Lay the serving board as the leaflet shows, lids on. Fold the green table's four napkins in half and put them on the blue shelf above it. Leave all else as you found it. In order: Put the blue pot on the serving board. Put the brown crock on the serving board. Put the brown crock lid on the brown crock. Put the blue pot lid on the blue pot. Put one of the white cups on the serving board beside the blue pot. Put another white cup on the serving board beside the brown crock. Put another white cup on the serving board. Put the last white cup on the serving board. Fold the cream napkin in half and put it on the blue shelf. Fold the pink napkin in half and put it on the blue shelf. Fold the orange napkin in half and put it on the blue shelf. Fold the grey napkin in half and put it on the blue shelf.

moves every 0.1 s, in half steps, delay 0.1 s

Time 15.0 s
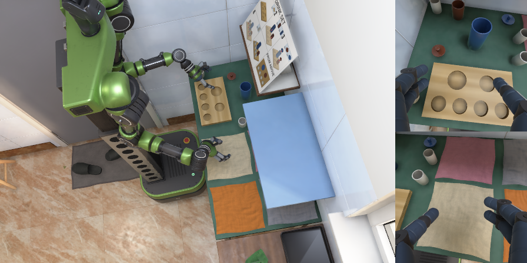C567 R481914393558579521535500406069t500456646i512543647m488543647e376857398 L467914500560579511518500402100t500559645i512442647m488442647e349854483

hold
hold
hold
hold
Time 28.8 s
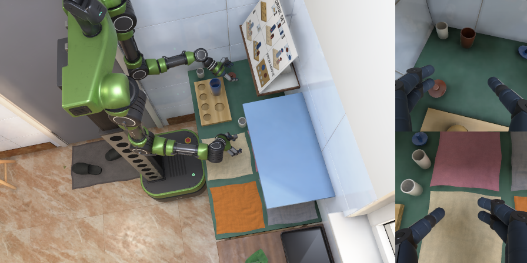C567 R497922402551585516531500405050t500466645i512533647m488533647e389861388 L498923513567571521530500405082t500550646i512451647m488451647e375862491

L500498500
hold
hold
hold
hold
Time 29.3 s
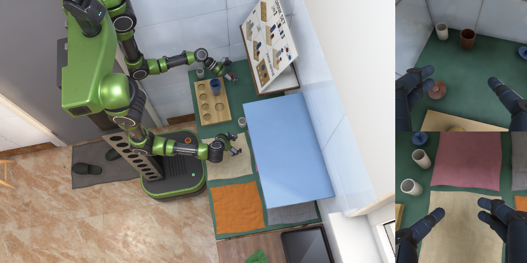C567 R497923402550585516531500405050t500466645i512533647m488533647e390861388 L498923514567571521530500405082t500550646i512451647m488451647e376862492

R498498500
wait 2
R496498499
hold
Re498508500 Le498510500
R498496500e496516501 Le496516499
Re496524501 L498496500e494524499
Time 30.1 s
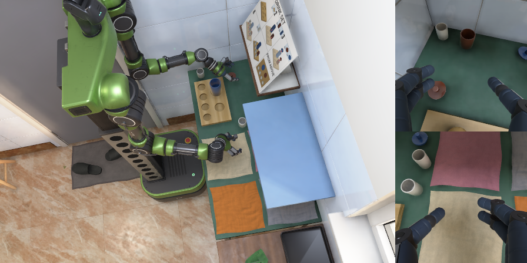C567 R497922402551585516531500405050t500466645i512533647m488533647e389861388 L498923514567571521530500405082t500550646i512451647m488451647e376862492

Re496530501 Le492528498
Re496534501 Le492534498
Re496540501 Le493540496
Re496544501 Le493544496
